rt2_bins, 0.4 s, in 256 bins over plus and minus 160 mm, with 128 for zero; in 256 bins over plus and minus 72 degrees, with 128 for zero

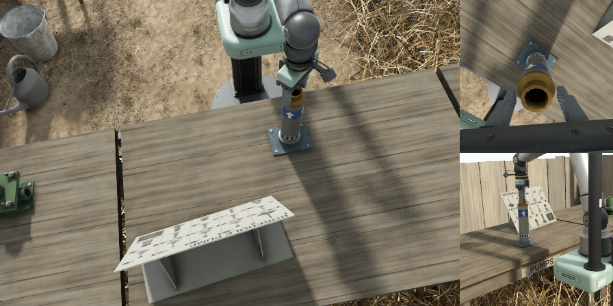R 519 35 263, 0 0 -100, 65 -76 0, 60. Base. Camera 1102 -170 1124, -45 1 -89, 17 98 -8

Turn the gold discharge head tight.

0 127 128 135 128 128 128 116 128 128 128
